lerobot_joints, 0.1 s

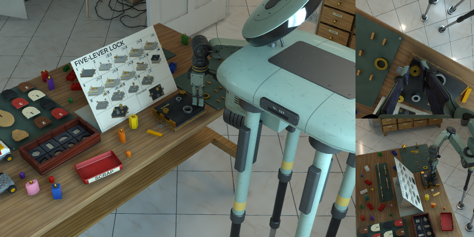R joints 85 94 -70 138 -72 101 -153, 518 -89 865, 0 0 -100, -46 89 0, 23. Torso joints 581. Base. Camera -488 1015 1960, 56 -54 -63, -70 -71 0
{"j1.pos": 85.5, "j2.pos": 93.9, "j3.pos": -70.0, "j4.pos": 137.7, "j5.pos": -72.4, "j6.pos": 100.6, "j7.pos": -152.8, "grip.pos": 19, "t1.pos": 581.0, "forward.pos": 0.0, "left.pos": 0.0, "turn_left.pos": 0.0}

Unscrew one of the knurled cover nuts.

{"j1.pos": 85.7, "j2.pos": 94.0, "j3.pos": -70.0, "j4.pos": 137.9, "j5.pos": -72.3, "j6.pos": 100.2, "j7.pos": -151.0, "grip.pos": 31, "t1.pos": 581.0, "forward.pos": 0.0, "left.pos": -0.1, "turn_left.pos": 0.0}
